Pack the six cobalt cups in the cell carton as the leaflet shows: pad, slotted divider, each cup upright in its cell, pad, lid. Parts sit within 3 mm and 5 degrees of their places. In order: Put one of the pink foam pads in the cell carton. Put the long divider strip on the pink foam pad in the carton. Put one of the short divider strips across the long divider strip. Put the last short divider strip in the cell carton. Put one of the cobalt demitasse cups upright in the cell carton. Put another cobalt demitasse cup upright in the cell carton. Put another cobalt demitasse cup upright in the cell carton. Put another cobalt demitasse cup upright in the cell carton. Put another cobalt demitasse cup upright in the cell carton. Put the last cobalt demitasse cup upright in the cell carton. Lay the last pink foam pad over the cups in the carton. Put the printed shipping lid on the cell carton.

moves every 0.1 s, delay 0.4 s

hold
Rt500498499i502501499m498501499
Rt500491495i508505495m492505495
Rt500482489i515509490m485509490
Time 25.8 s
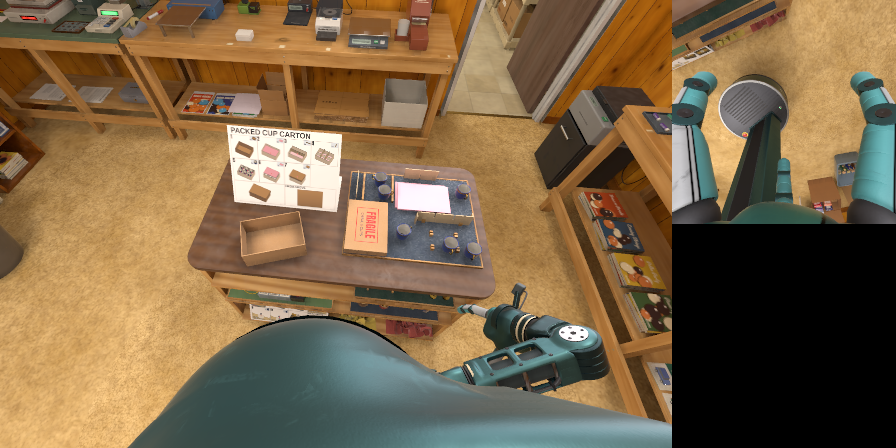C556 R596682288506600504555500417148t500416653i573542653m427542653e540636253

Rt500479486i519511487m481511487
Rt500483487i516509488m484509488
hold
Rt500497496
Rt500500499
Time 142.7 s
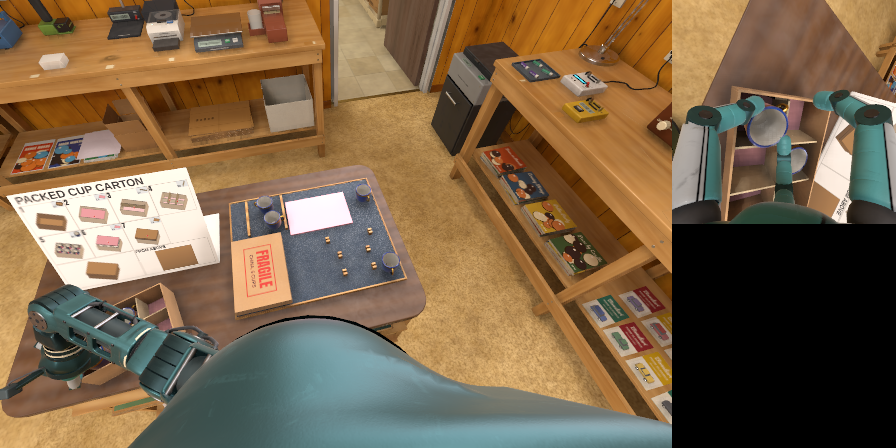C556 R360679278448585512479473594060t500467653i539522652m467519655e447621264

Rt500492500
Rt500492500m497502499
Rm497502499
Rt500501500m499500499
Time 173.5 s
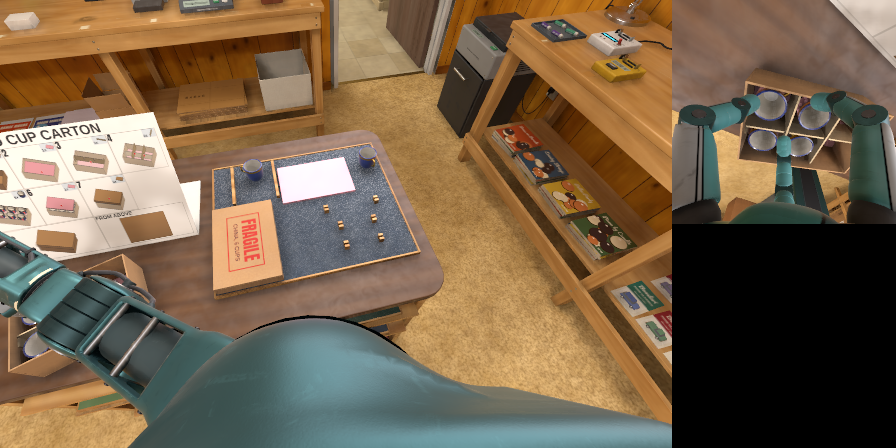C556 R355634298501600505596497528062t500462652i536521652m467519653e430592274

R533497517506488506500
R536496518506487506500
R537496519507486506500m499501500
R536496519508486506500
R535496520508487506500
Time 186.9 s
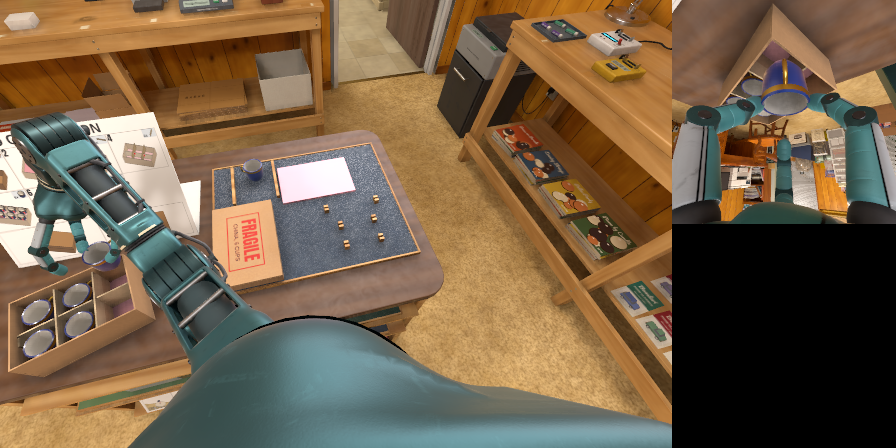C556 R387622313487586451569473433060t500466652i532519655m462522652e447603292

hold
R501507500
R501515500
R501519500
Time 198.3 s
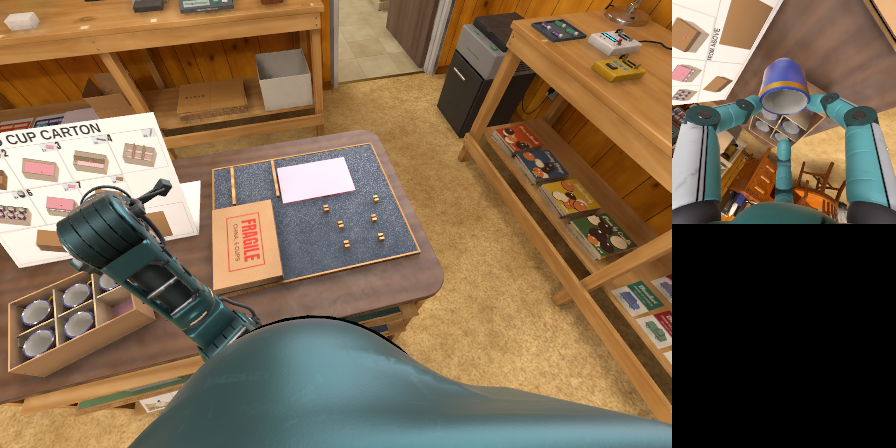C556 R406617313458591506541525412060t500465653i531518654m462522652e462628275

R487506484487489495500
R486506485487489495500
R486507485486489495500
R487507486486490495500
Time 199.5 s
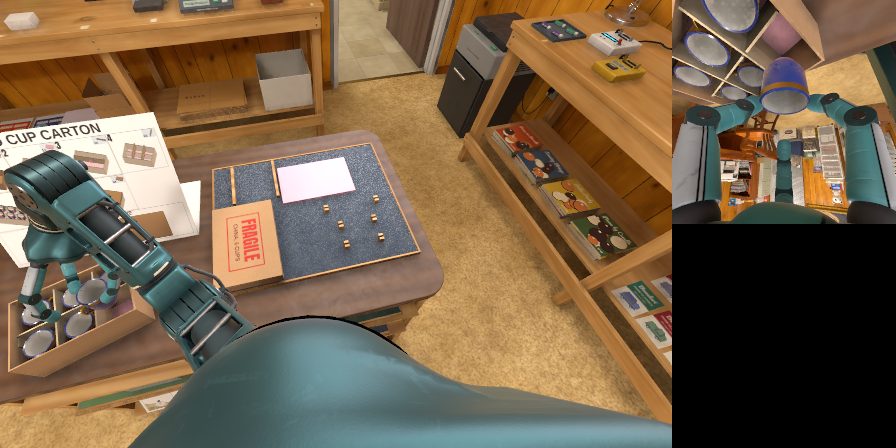C556 R393623293488584448575473439060t500465653i532518654m462522652e451615283

R499520501
R500520500
R501519500
R501517500
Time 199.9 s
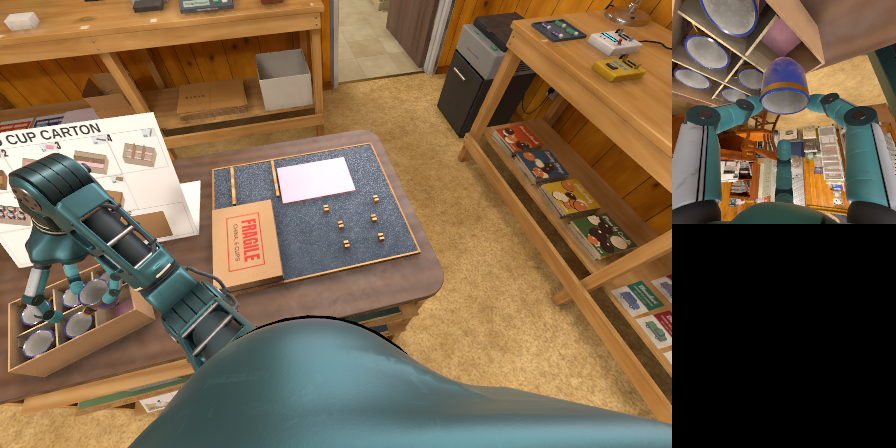C556 R393626293488585448574474438060t500465653i532518654m462522652e451616282

R500514500
R500510500
R500504500501500500500
R500501500
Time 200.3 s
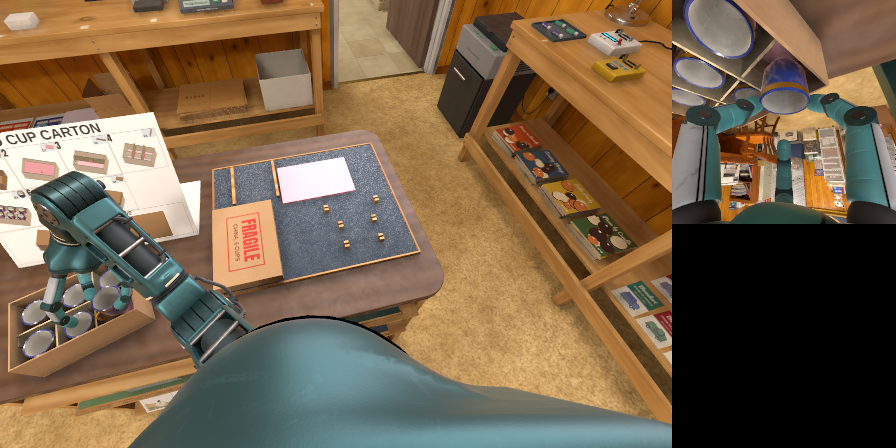C556 R393634293488585448574473438060t500465653i532518654m462522652e454620280

hold
hold
Rt500493500i499500500
Rt500492500
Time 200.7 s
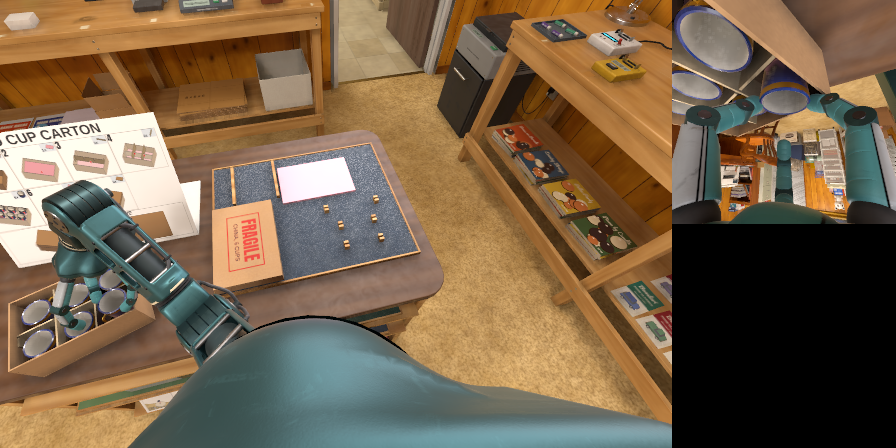C556 R393637293488585449574474438060t500465653i532518654m462522652e456622279

Rt500492500
hold
Rt500501500i501501499
Rt500504500i502501499
hold
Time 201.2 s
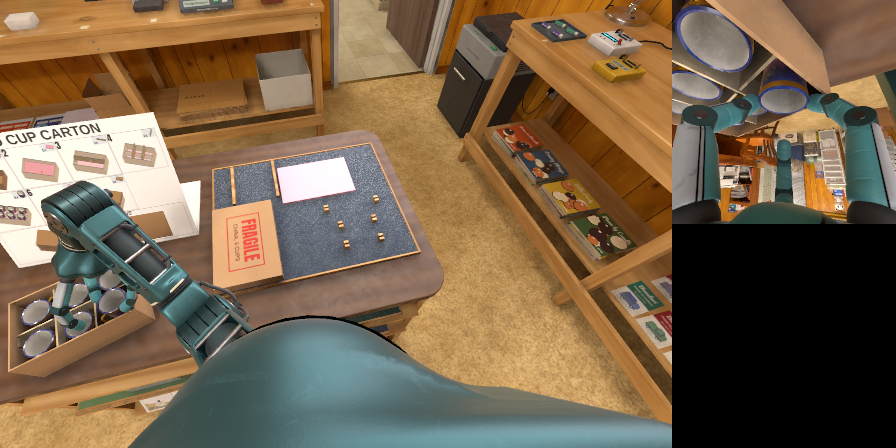C556 R393638293488585449574474438063t500460653i531518654m462522652e456622279

Ri502501499
hold
hold
R502488503502502500500t500494500i506503500m499500500
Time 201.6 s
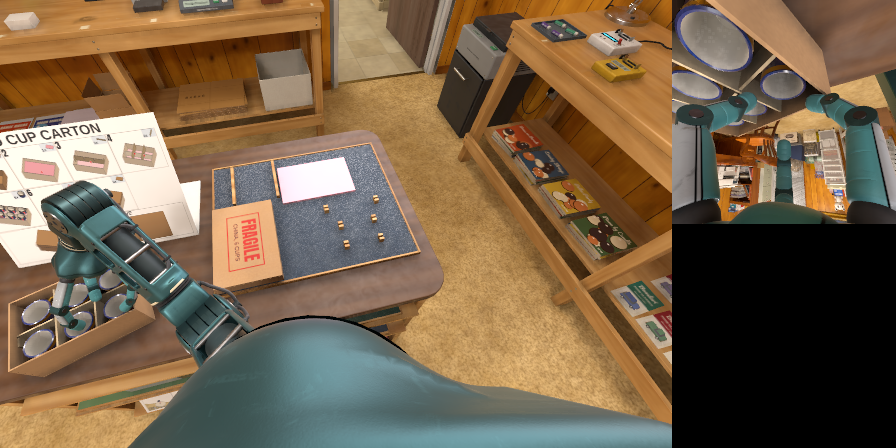C556 R393638293488585449574474438065t500459653i532518653m462522652e456622279

R505477507505505501500t500488500i511506500m494503500
R509479513508509501500t500484500i515508500m490506500
R512488518511512501500t500482500i516509500m486508500
R513492519512513501500t500482500i517510500m484509500
R513493519512514501500t500481500i517510500m484510500
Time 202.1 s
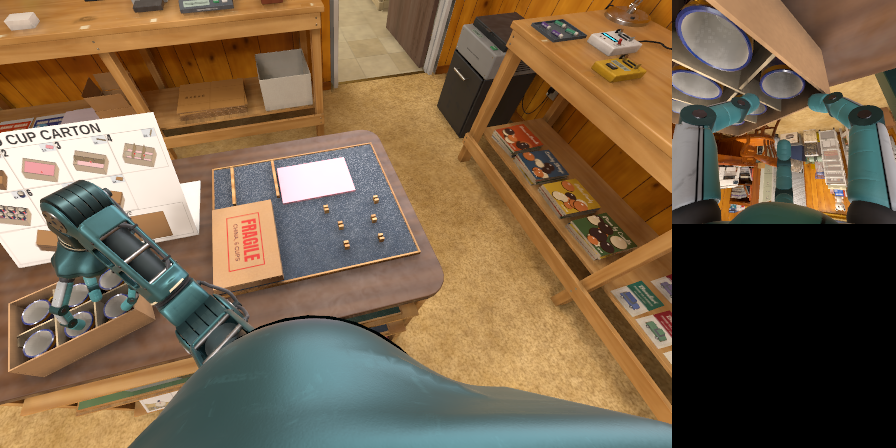C556 R393636293487586450573474437066t500460653i534520653m462522652e455621279

R513493520512514502500t500482500i517510500m483510500
R514493520513514502500t500483499i516509499m484509499
R515494520512514503500t500484496i515509496m484509496
R514495520511514503500t500488496i511506496m489507496
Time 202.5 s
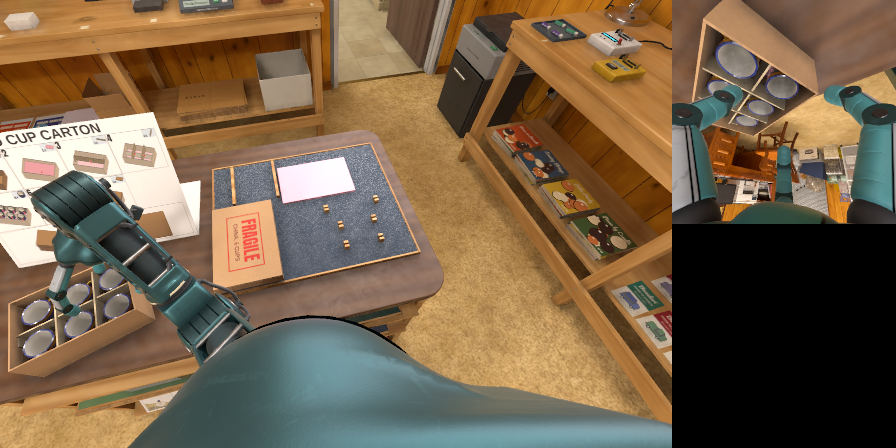C556 R396630300480591464564485425097t500442653i549528653m451528653e456622279

R515495521511514504500t500493497
R515495521511514504500t500496498
R517496522510515505500
R517496522509515505500t500499500
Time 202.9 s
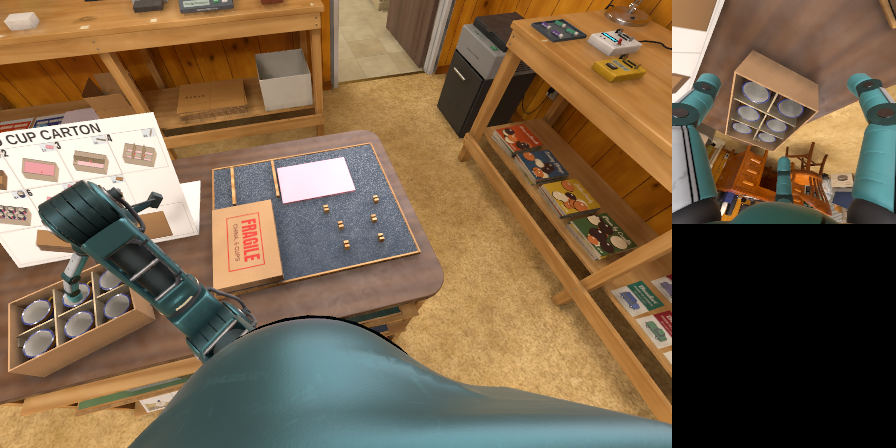C556 R403626310470595489544504410148t500417652i572541652m429541652e459625277

R518496523509515506500
R519496523509516506500
R520496524508516507500
R521497525507516507500
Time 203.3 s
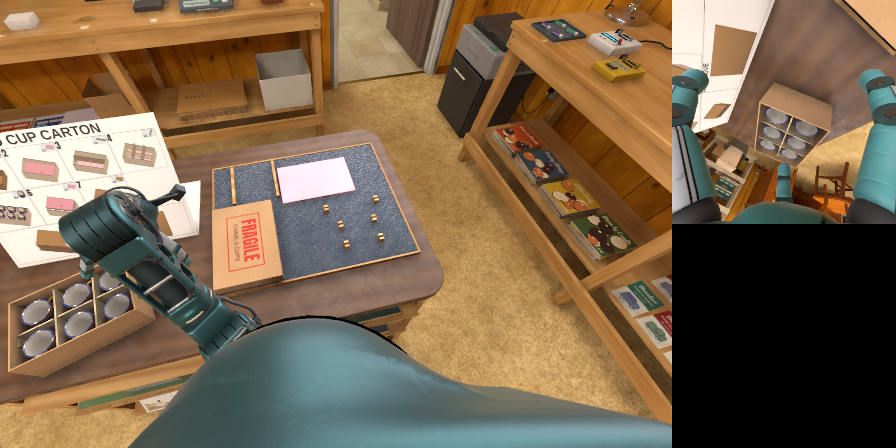C556 R409624320463592512523521405148t500409648i578545649m422545649e463629274

R522497526506516507500
R523497527505516507500
R525496528502517506500
R527497529499518505500
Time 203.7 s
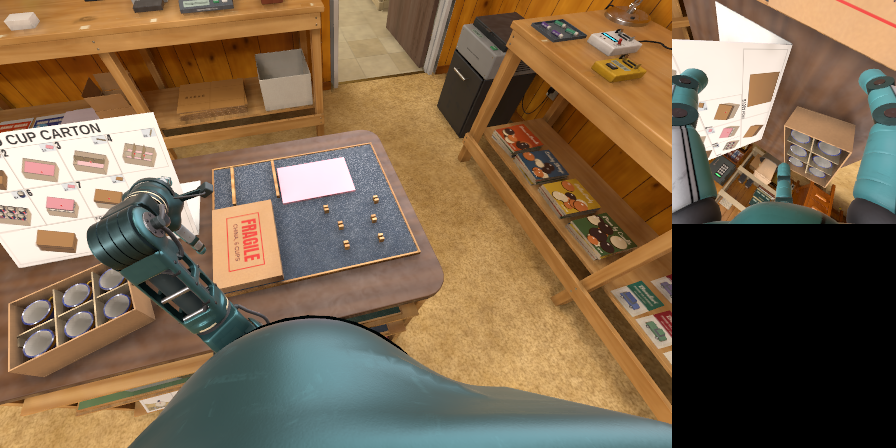C556 R418622331460586532498534406148t500409649i578545649m422545649e469633272

R527497529496517503500
R527497529493516501500
R527497528491516500500
R526497526490516499500
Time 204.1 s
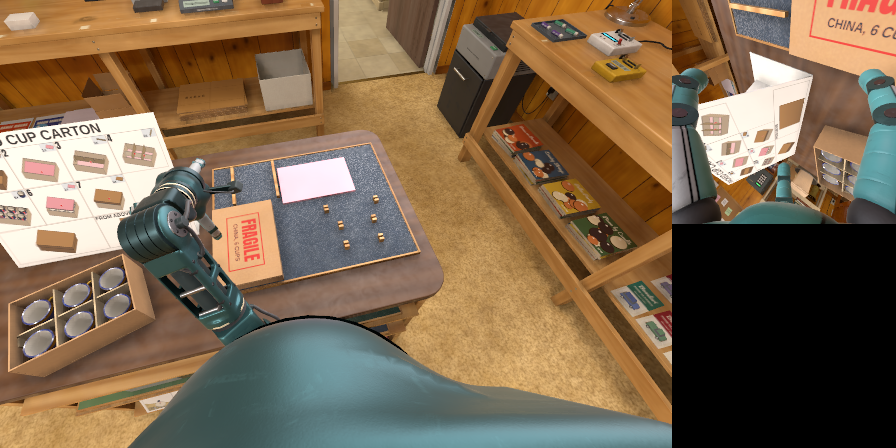C556 R428620344461579547471538412148t500409649i578545649m422545649e473634273

R525497525489515498500
R525498524489515498500
R525498523489515497500
R525499523489515497500
